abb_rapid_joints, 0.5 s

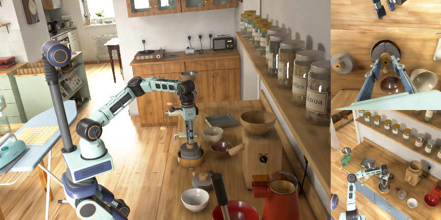R joints -16 65 -93 86 65 95 123, 488 -267 135, 0 0 -100, 26 97 0, 38. Torso joints 323. Base. Camera -243 -1620 929, 38 85 -38, 89 -44 -10
MoveAbsJ [-15.5,65.3,-93.5,85.8,65.3,95.0,122.6], vmax, fine, tool0;
g_MoveTo 38.0;
Set_torso [323.2];
Set_base [0.0,0.0,0.0];

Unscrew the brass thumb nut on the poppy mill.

MoveAbsJ [-15.3,65.8,-94.1,85.8,66.0,95.7,133.3], vmax, fine, tool0;
g_MoveTo 0.0;
